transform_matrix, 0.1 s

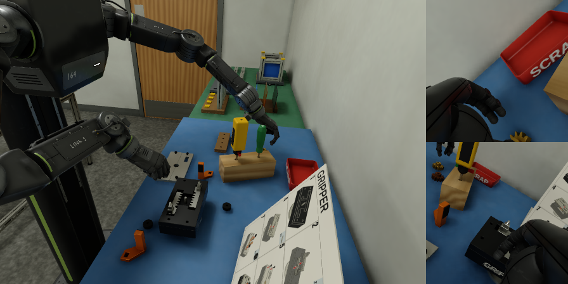R 348 -100 118, 0 26 -97, 100 1 0, 22, tips 13 15 105, 13 64 105, 5 36 63, -8 34 55, -18 33 50. L 675 237 70, 0 0 -100, -100 -5 0, 28, tips 13 -19 105, 20 -60 106, 5 -60 106, -8 -34 56, -18 -33 51. Base. Camera 586 -636 570, -12 85 -51, 99 16 3
right matrix: -0.012 1.000 -0.001 0.348 0.966 0.011 0.258 -0.100 0.258 0.002 -0.966 0.118; gripper: 0.022; thumb: 0.013 0.015 0.105; index: 0.013 0.064 0.105; middle: 0.005 0.036 0.063; ring: -0.008 0.034 0.055; little: -0.018 0.033 0.050
left matrix: 0.048 -0.999 -0.001 0.675 -0.999 -0.048 -0.003 0.237 0.003 0.001 -1.000 0.070; gripper: 0.028; thumb: 0.013 -0.019 0.105; index: 0.020 -0.060 0.106; middle: 0.005 -0.060 0.106; ring: -0.008 -0.034 0.056; little: -0.018 -0.033 0.051
base: 0.000 0.000 0.000

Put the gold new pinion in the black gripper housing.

right matrix: -0.011 1.000 -0.002 0.347 0.966 0.012 0.258 -0.100 0.258 0.001 -0.966 0.118; gripper: 0.023; index: 0.013 0.064 0.106; little: -0.017 0.033 0.050
left matrix: 0.046 -0.999 0.002 0.675 -0.999 -0.046 0.000 0.237 0.000 -0.002 -1.000 0.070; little: -0.018 -0.033 0.050
